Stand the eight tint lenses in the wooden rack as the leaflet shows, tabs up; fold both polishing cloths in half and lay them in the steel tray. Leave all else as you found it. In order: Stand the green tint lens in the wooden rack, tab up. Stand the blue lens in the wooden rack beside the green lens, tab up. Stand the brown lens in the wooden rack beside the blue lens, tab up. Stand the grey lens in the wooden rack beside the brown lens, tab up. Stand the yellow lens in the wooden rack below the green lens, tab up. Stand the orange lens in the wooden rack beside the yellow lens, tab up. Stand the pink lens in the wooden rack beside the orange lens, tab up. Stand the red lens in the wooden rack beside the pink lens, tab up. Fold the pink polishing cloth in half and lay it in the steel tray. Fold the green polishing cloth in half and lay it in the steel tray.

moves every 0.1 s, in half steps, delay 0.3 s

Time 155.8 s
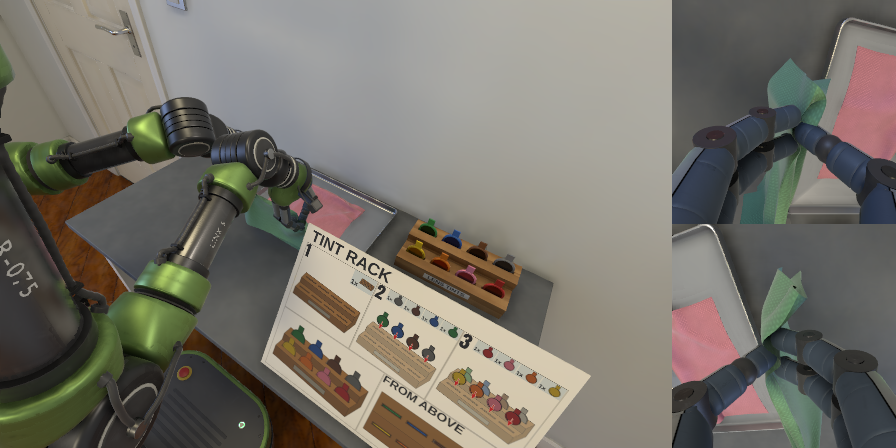C546 R488629374508599511431514429000t500486645i512500647m488499646e449586272 L458629394507599511547487587000t500516644i512503645m488504645e362588353

hold
hold
hold
hold
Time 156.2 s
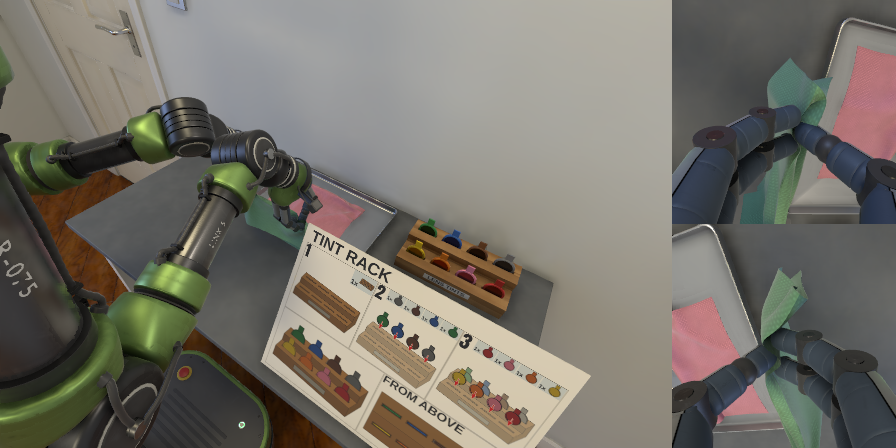C546 R488629374508599511431514429000t500486645i512500647m488499646e449586272 L458629394508599511547487587000t500516644i512503645m488504645e362588353

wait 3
R502520506498502501500 L502520506
R509542513497502503500 L509542513497500503500
R519566528495500504500 L518566527494500502500
R528578542495500504500 L527578540493500504500
R539576557493500504500 L537576558
R547566570494500502500 L546566568495500504500
